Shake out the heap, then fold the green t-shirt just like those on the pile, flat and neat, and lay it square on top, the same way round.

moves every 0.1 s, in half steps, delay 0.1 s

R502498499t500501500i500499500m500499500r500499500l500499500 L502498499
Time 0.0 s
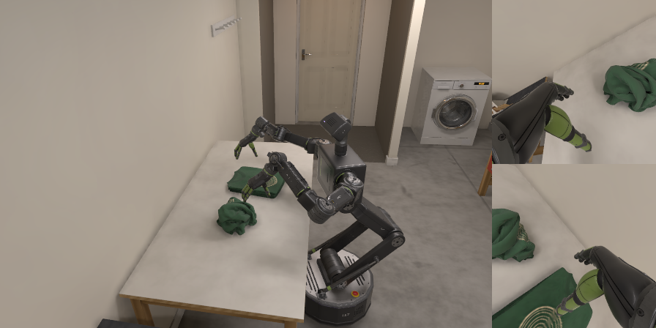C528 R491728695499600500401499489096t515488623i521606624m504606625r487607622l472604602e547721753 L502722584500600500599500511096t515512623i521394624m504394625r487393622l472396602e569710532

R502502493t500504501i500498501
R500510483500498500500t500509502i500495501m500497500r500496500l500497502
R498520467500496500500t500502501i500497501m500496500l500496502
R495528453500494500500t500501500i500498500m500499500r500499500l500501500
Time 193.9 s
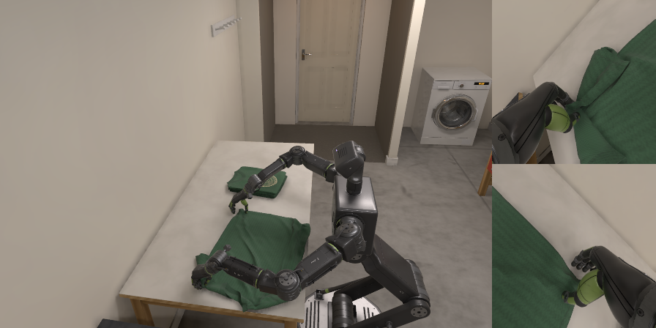C528 R478788639503600500401503514056t515512624i521582626m504583625r488584622l473585609e565718672 L439789514499600500590501456000t515457622i516441625m504444625r487448622l473447609e527741464

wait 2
R502500499
R502504499
R502506499
R500504500
R500504500
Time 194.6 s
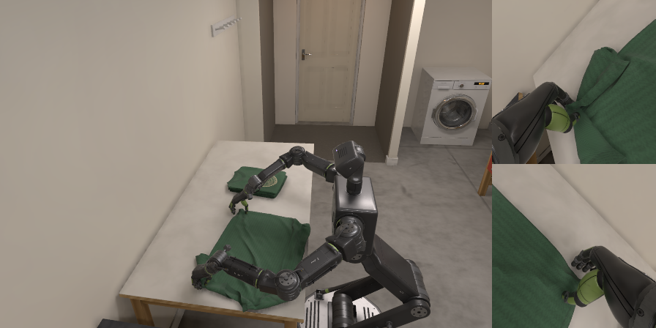C528 R478789639503600500401503514056t515512624i521582626m504583625r488584622l473585609e565719672 L439789514499600500590501456000t515457622i516441625m504444625r487448622l473447609e527741464

R502504499
R502504499
R502506499
R502498499 L502498499500500500500
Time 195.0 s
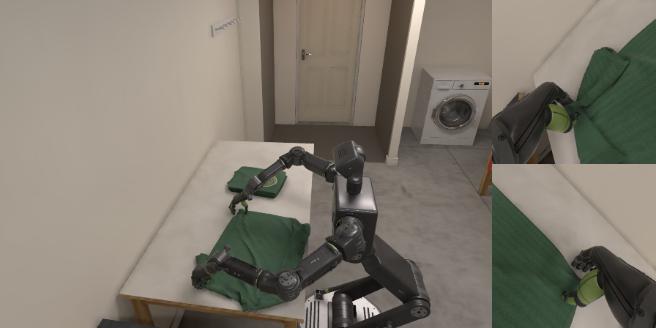C528 R477790639503600500401503514056t515512624i521582626m504583625r488584622l473585609e564719671 L439789514499600500590501456000t515457622i516441625m504444625r487448622l473447609e527741464

Ri501501500
hold
hold
hold
hold
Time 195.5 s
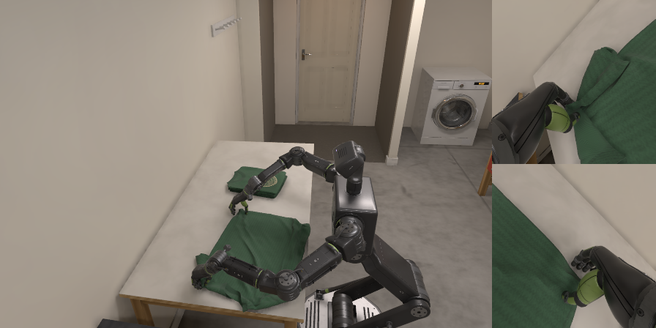C528 R477790639503600500401503514056t515511625i521582626m504583625r488584622l473585609e564719671 L439789514499600501590501456000t515457622i516441625m504444625r487448622l473447609e527741464

R504498500r500496500l500497500
Rt501507500i500497500m500498500r500493500l500494500
R506498500t501518498i499491499m500495499r500494500
Rt502522497i499488499m500493499
R506498500t502529492i499483497m500489498r500496500l500496500
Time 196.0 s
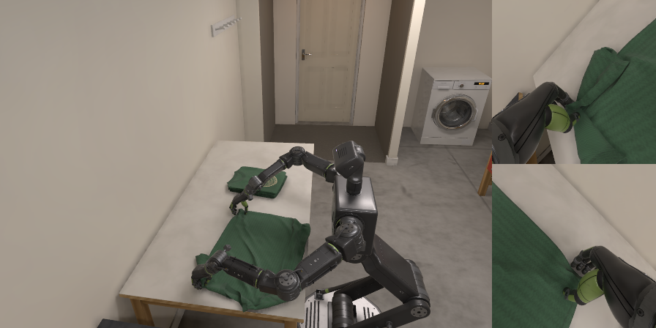C528 R478790639503600500401503514040t515523624i521577625m504579625r488577622l473579609e565719672 L439789514499600501590501456000t515457622i516441625m504444625r487448622l473447609e527741464

Rt502523492i500485497m500489498r500493500l500493500
R506498500t500510497i500491498m500491499r500491500l500491500
Rt499497502i500498500m500496500r500493500l500493500
R506498498t499490504i500503501m500500501r500497500l500497500
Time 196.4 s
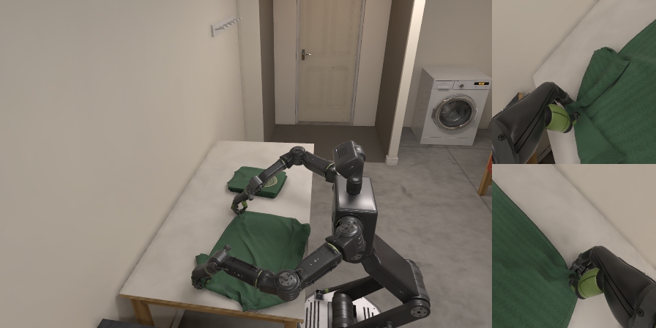C528 R479790639503600500401503514004t517546618i521562622m504567623r488569622l473571609e565719672 L439789514499600500590501456000t515457622i516441625m504444625r487448622l473447609e527741464

R506498498t499485505i500506502m500502501r500501500l500501500
R506498500t499483505i500508503m500503502r500503500l500503500
Rt499489503i500504502m500501501r500501500l500501500
R504498500
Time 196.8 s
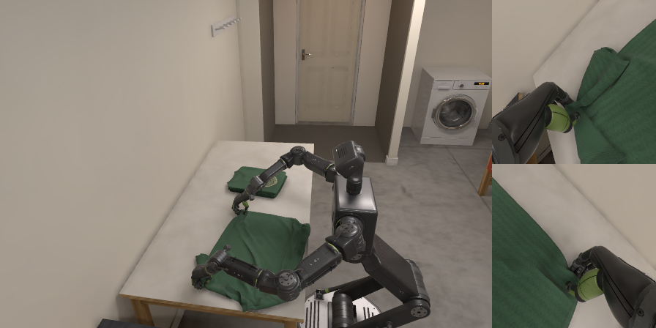C528 R480790639503600500401503514025t515529624i521569625m504569625r488570622l473572609e566719673 L439789514499600501590501456000t515457622i516441625m504444625r487448622l473447609e527741464

R506498500t500500501r500496500l500496500
R506498500t500507499i500496499m500499500r500495500l500495500
R506498500t501516496i500492498m500497499
R506498500t502526491i500486496m500493498r500497500l500497500
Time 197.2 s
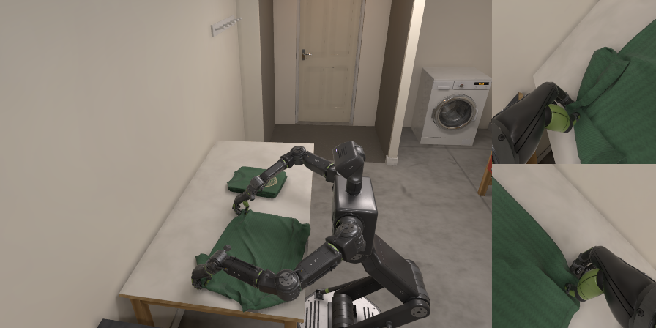C528 R481790639503600500401503514023t515530624i521567625m504569625r488566622l473567609e566719673 L439789514499600500590501456000t515457622i516441625m504444625r487448622l473447609e527741464

R506498500t503528487i500485495m500491497r500498500l500498500
R506498498t503521490i500487496m500492498r500497500l500497500
R506498498i499487496m500495499r500497500l500497500
R504498500t503518491i499486495m500495499r500497500l500497500
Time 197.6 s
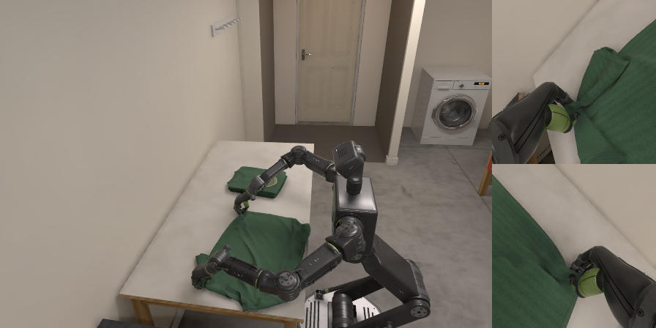C528 R482790639503600500401503514000t516546619i521560624m504561623r488562622l473564609e567719674 L439789514499600500590501456000t515457622i516441625m504444625r487448622l473447609e527741464

R504498500t503519490i499484494m500494498r500497500l500497500
R506498500m501493498r500497500l500497500
R506498500t503520490i499483494
R506498500r500498500l500498500
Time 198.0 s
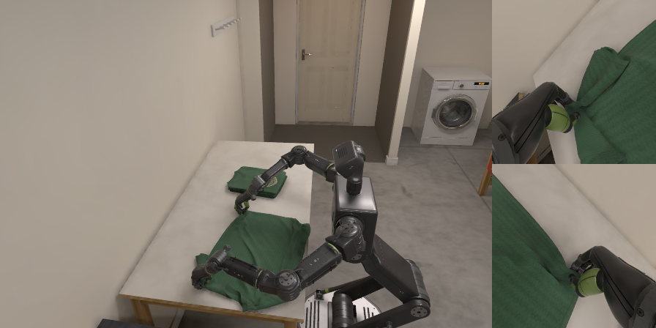C528 R482790639503600500401503514000t516547619i521560624m504560624r488559622l473560609e568719674 L439789514499600501590501456000t515457622i516441625m504444625r487448622l473447609e527741464

R506498500t503521489i499482493m500493497r500498500
R506498500m500492497l500498500
Rt503521488i500481493
R504500500r500499500
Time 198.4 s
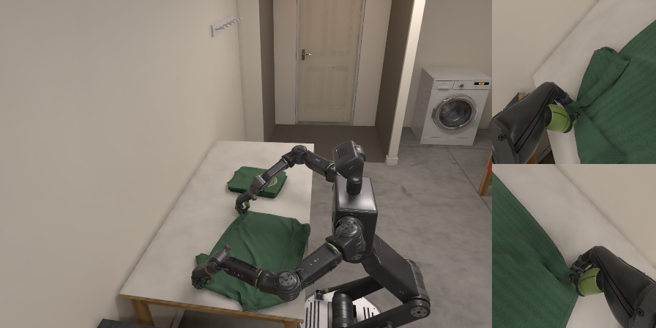C528 R483790638503600500401503514000t516547620i520561625m504560624r488557622l472558609e568719674 L439789514499600501590501456000t515457622i516441625m504444625r487448622l473447609e527741464

Rt503522488m500492497
Rm500491497r500499500l500499500
R502498499t503523488i499481493r500499500
Ri499480492r500499500l500499500
Rt503523487m501492496r500498500l500499500
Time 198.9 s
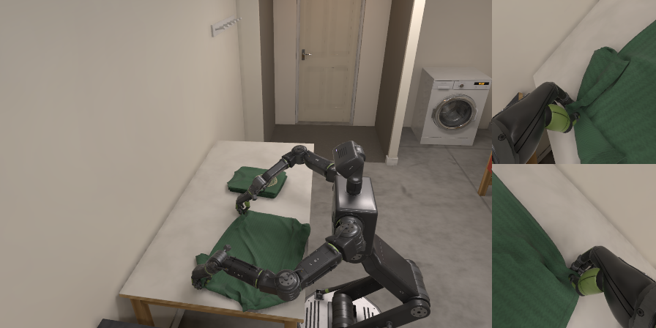C528 R484790638503600500401503514000t517547620i521560625m503559624r488556622l472557609e568719675 L439789514499600500590501456000t515457622i516441625m504444625r487448622l473447609e527741464

Rt503524487i498479492m501492497l500499500
Rl500499500
hold
Ri499478491m501491496r500499500l500499500
R502498499t503525486l500498500
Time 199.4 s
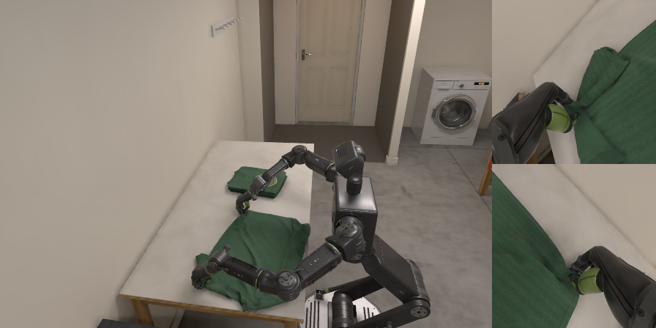C528 R484790638503600500401503514000t516548621i521560626m504557625r488554622l472556609e568719675 L439789514499600501590501456000t515457622i516441625m504444625r487448622l473447609e527741464

R504488500499500503500r500499500 L504488500501500502500
R507474502500500504500r500499500 L509474501
R510456503501498508500 L513456501501498504500
R511444502502498510500 L519444499502496506500
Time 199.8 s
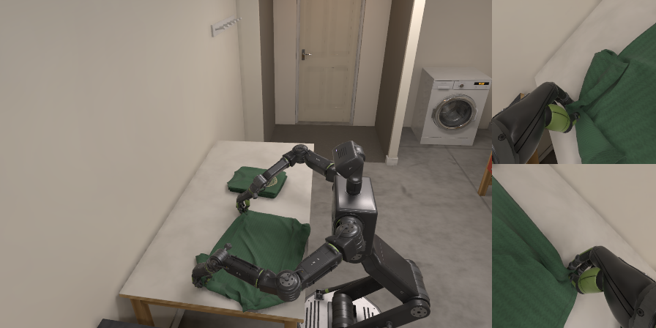C528 R484786639501600500401501514000t517550620i527559626m504556624r488552622l472554609e570718675 L440786514498600501590502456000t515457622i516441625m504444625r487448622l473447609e527740463

R516434502499498509500 L526432501503496507500
R520428503499498509500 L530428499503498507500
R525426503501498508500 L534428500502498506500
R527428503501498508500 L538428498504498505500
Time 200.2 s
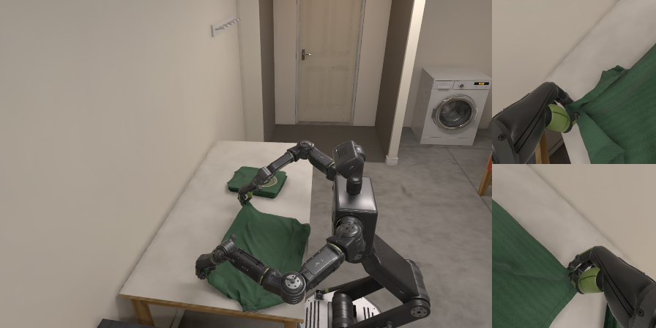C528 R487772639494600500401494512000t517550620i527559626m504556624r488552622l472554609e576714679 L445772514493600503590508458000t515457622i516441625m504444625r487448622l473447609e530736457

R529428504500498506500 L540428499504498505500
R531428503500498506500e534474510 L542430499502498506500e520474475
R531430503500498506500 L544430496502498506500e518470476
R534430504502498506500 L545432495502500506500
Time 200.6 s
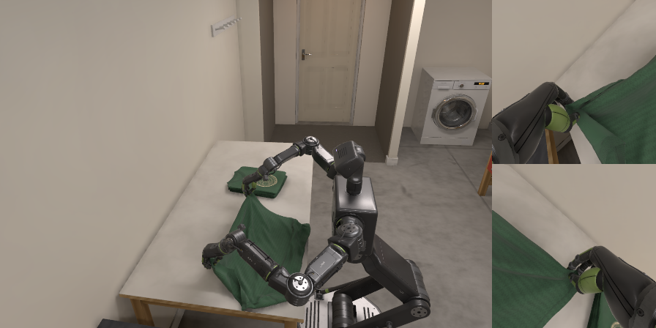C528 R493757639488599501401488511000t517550620i527559626m504556624r488552622l472554609e584709682 L454756514488599505591513460000t515457622i516441625m504444625r487448622l473447609e535731451

R533430502500498506500 L544432498504500505500
R531432503500498506500 L544432498504498505500
R532432505500498506500 L542430499502498506500
R533430502501498508500 L542432499502498506500
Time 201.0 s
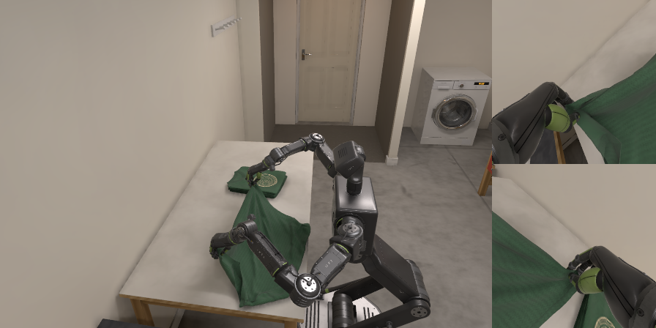C528 R500742640483599501402483510000t517550620i527559626m504556624r488552622l472554609e591705684 L463742513484598507590518461000t515457622i516441625m504444625r487448622l473447609e539727446

R533430502501498508500 L542432499502498506500
R533432502500498506500 L542430499502500506500
R533432502500498506500 L542430499502500506500
R535430502500498506500e527486503 L542432499503500507500
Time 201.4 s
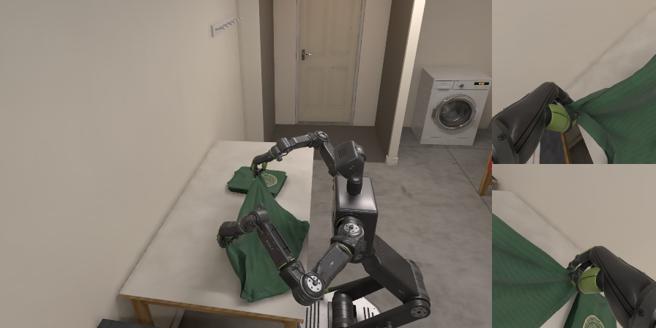C528 R506727641478597501403477508000t517550620i527559626m504556624r488552622l472554609e597703686 L472727513479597509590523462000t515457622i516441625m504444625r487448622l473447609e542723444

R535432502500498506500e526484501 L542432499503498507500
R535430502501498508500e524488501 L542430499502498506500
R535432502501498508500e522488500 L542430499502500506500
R535432502500498506500 L543432501505500507500
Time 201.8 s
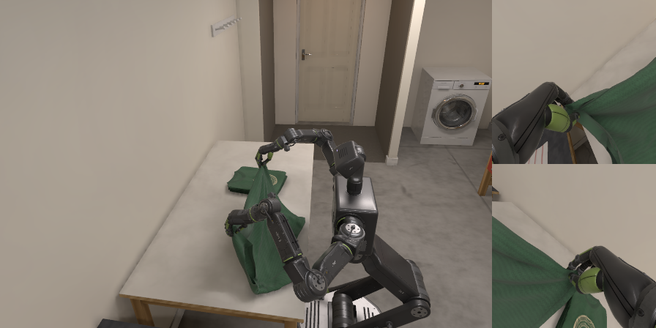C528 R513712641472596502404472506000t517550620i527559626m504556624r488552622l472554609e603701686 L481712512474596510589528464000t515457622i516441625m504444625r487448622l473447609e543718443

R535432502500498506500 L543432501503500507500
R537434501500498506500 L544432498503500507500
R537432501501498508500 L542432499503498507500e502466506
R537430501499498509500 L542432499502498506500
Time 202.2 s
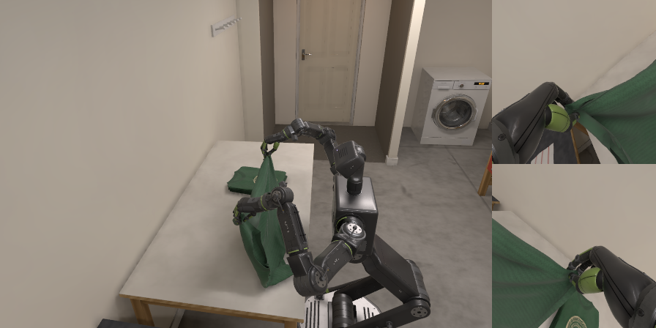C528 R521697641467594501406466505000t517550620i527559626m504556624r488552622l472554609e607698686 L490697512469594513587534465000t515457622i516441625m504444625r487448622l473447609e543713444

R535432502500498506500 L542432499502498506500
R534434500500498506500 L542432499503500507500
R536432499501496508500 L542430497503500507500
R536432499501498508500 L542430497503498507500
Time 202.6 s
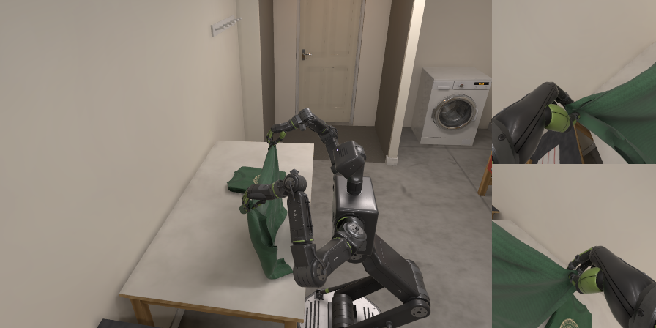C528 R528683641461592501408461503000t517550620i527559626m504556624r488552622l472554609e609695685 L499683512464592514586539466000t515457622i516441625m504444625r487448622l473447609e543706446

R537432501500498506500e511474489 L542432499502498506500
R534432500500498504500 L540432499502500506500
R536432499500500504500 L540430498502500506500e517450511
R536432499500500504500 L539432496502500506500e531446503
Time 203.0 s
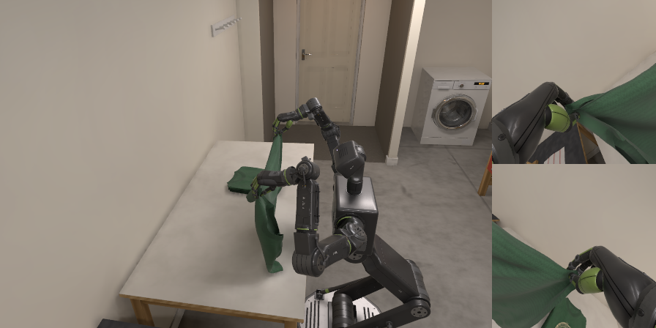C528 R535668642457590500410457502000t517550620i527559626m504556624r488552622l472554609e611690683 L507668512459590516584544467000t515457622i516441625m504444625r487448622l473447609e542697450

R536432499500500506500 L541432495e536446503
R535432497500500506500 L542432497501500504500e536448505
R535432497 L540430498502500506500e533450509
R535432497501500504500 L537432496504500505500e532452511
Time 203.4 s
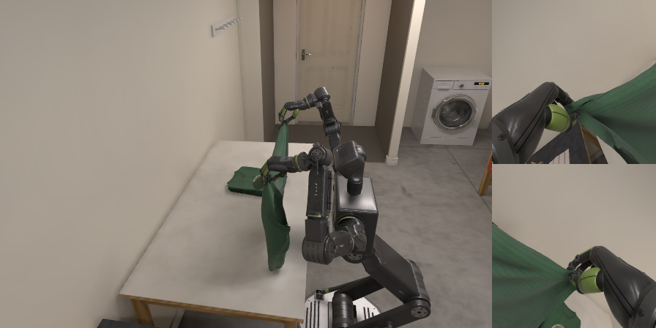C528 R543653641453588500412453502000t517550620i527559626m504556624r488552622l472554609e611683679 L516653511456589516582547468000t515457622i516441625m504444625r487448622l473447609e550685451

R531438497502500506500 L533438496504500505500e527458515
R527448498500500504500 L531448497e520466518
R521460498499500503500 L523460498501500504500e513474516
R513472499 L515472499e509482512
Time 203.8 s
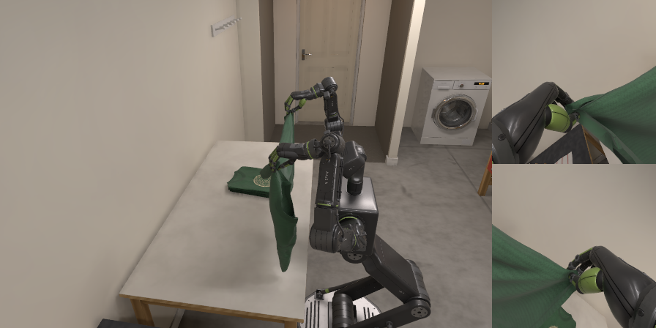C528 R550640641451587500413451502000t517550620i527559626m504556624r488552622l472554609e612676674 L524640510454587518581549469000t515457622i516441625m504444625r487448622l473447609e555676454

R504486499501500502500 L506486500
R500496500
L498498501
hold
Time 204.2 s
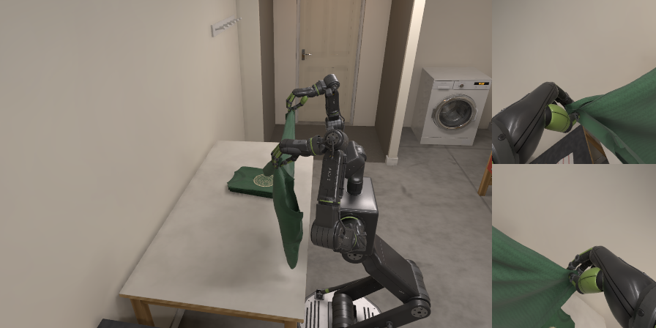C528 R551638641450586501414450502000t517550620i527559626m504556624r488552622l472554609e612674672 L525638510453586518581550469000t515457622i516441625m504444625r487448622l473447609e557674456

hold
hold
R498498501 L497500499
R496498500 L495500498
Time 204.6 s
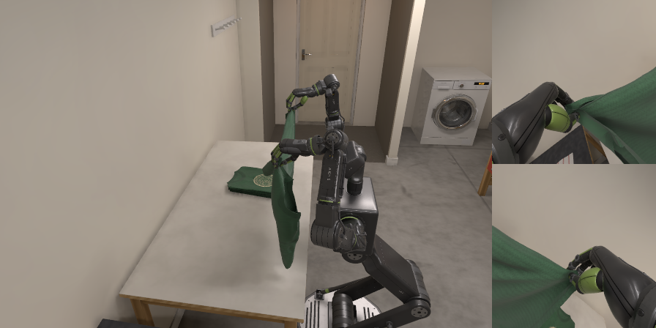C528 R551638641450586501414450502000t517550620i527559626m504556624r488552622l472554609e612674672 L525638510453586518581550469000t515457622i516441625m504444625r487448622l473447609e557673456

hold
hold
R500500500 L500498500
hold
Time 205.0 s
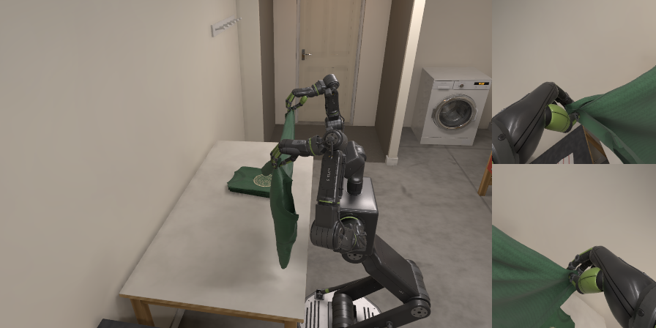C528 R550638641450586501414450502000t517550620i527559626m504556624r488552622l472554609e612674672 L524638510453586518581550469000t515457622i516441625m504444625r487448622l473447609e556674456

hold
hold
hold
hold
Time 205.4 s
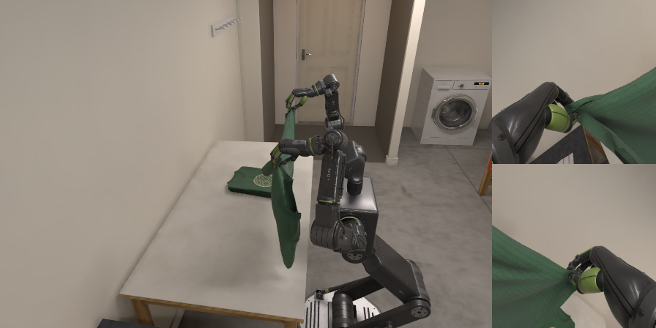C528 R550638641450586501414450502000t517550620i527559626m504556624r488552622l472554609e612674672 L524638510453586518581550469000t515457622i516441625m504444625r487448622l473447609e556674456

hold
hold
hold
hold
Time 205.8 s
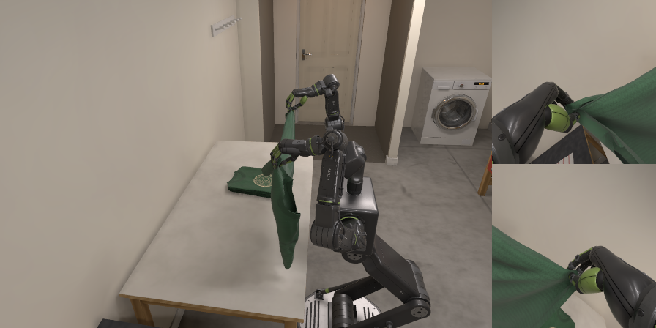C528 R550638641450586501414450502000t517550620i527559626m504556624r488552622l472554609e612674672 L524638510453586518581550469000t515457622i516441625m504444625r487448622l473447609e556674456

hold
hold
hold
hold
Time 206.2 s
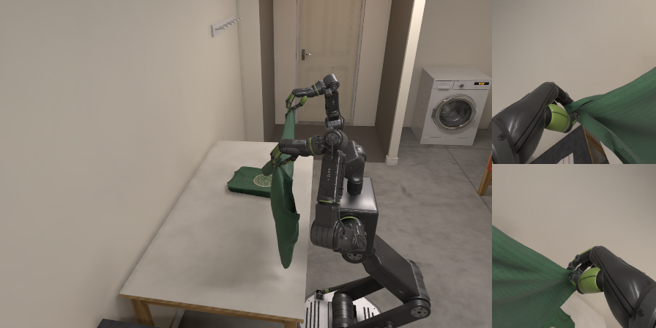C528 R550638641450586501414450502000t517550620i527559626m504556624r488552622l472554609e612674672 L524638510453586518581550469000t515457622i516441625m504444625r487448622l473447609e556674456

hold
hold
hold
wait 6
L499498498500504500500
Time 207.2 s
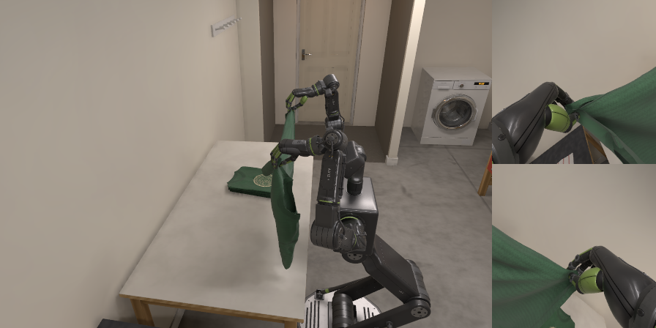C528 R550638641450586501414450502000t517550620i527559626m504556624r488552622l472554609e612674672 L524638510453586518581550469000t515457622i516441625m504444625r487448622l473447609e556674456

R499500503 L499498498498508501500
R500500504 L499498496499512498500
R500502504 L499500496499518498500
R501502504 L498500494499522498500
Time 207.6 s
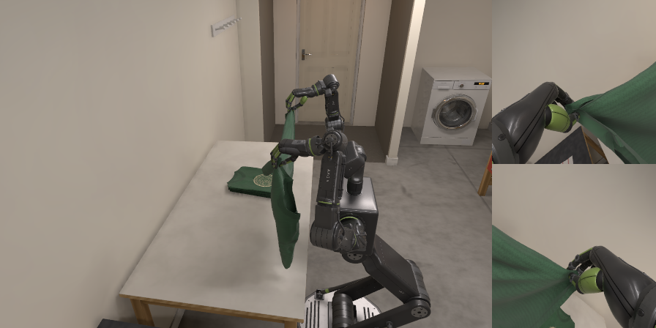C528 R550638641450586501414450502000t517550620i527559626m504556624r488552622l472554609e612674673 L524638510455587520579550464000t515457622i516441625m504444625r487448622l473447609e556674456

R501502504 L497498493500524500500
R501502504e491504504 L496498495500526500500
R500502504e486506503 L498498494499526498500t504472485
R498504507 L498498494499526498500
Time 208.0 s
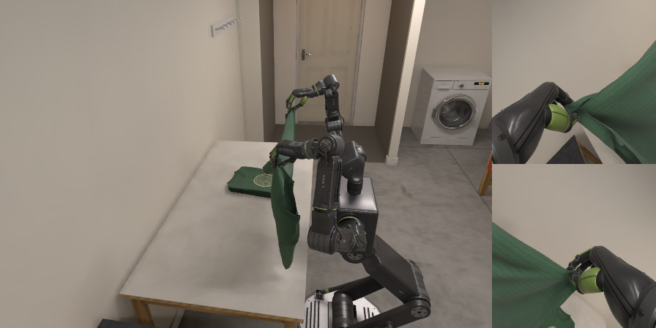C528 R551639642450586501414450502000t517550620i527559626m504556624r488552622l472554609e612675674 L524638509459587528571549450000t515457622i516441625m504444625r487448622l473447609e554677454

R500502506 L497498497499526498500
R502502506 L499498496499526498500
R502502506 L499498496497526499500
R502502506 L499498496498522501500
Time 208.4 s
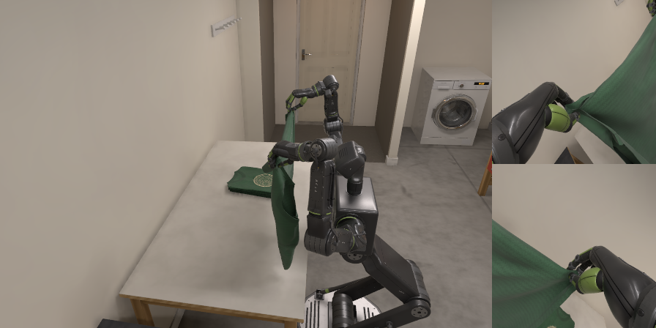C528 R551640643450586501414450502000t517550620i527559626m504556624r488552622l472554609e611676674 L524638508467588534561548437000t516457622i516440625m504444625r487448622l473447609e552679455

R501502504 L497498497500520500500
L499498496499516498500
R501500502 L499498498499510498500
hold
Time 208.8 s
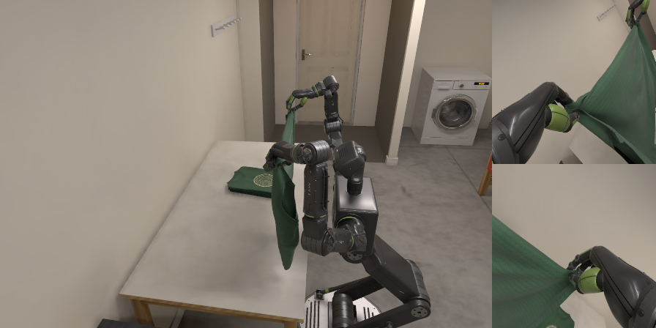C528 R551640644450586501414450502000t517550620i527559626m504556624r488552622l472554609e611677675 L524638508473588538550547427000t516457622i516440625m504444625r487448622l473447609e550679456

R501498502
R500498500502500499500
R500498500
hold
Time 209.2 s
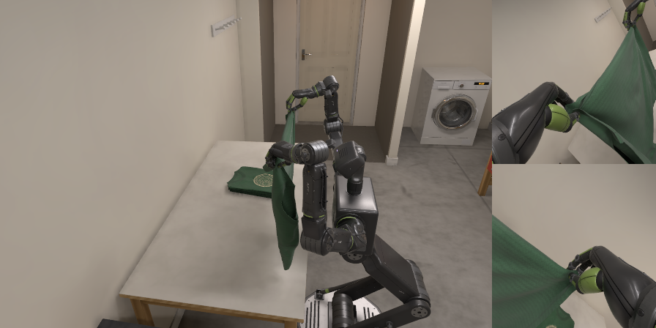C528 R551640644450587501413450502000t517550620i527559626m504556624r488552622l472554609e611677675 L524638508474588539549547427000t516456622i516440625m504444625r487448622l473447609e549679456

hold
hold
hold
hold
